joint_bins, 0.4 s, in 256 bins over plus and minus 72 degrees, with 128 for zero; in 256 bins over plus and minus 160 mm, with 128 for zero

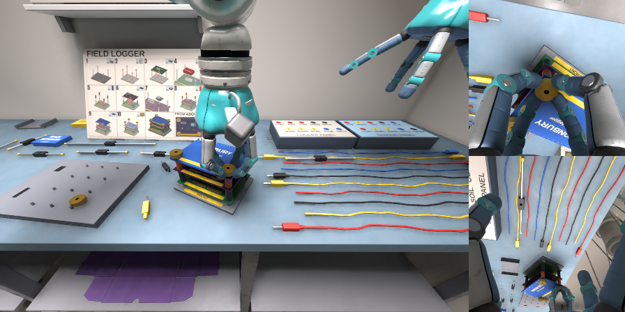R joints 75 70 -67 98 -78 85 78, 472 -300 205, -2 15 -99, -82 56 10, 116, tips 0 -65 123, 96 0 109, 0 65 123, -96 0 109. L joints 94 25 -92 101 -88 71 -122, 368 11 103, 0 0 -100, -81 58 0, 19, tips 0 16 122, 16 0 123, 0 -16 123, -16 0 122. Torso joints 503. Base. Head 0 34. Camera 165 0 265, 82 0 -57, 0 -100 0

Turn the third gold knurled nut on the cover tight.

128 128 128 128 128 128 128 234 128 128 128 128 128 128 128 128 128 128 128 128 127 128 129 128 127 129 55 42 128 138 132 142 127 135 128 114 134 114 127 135 128 128 128 128 128 128
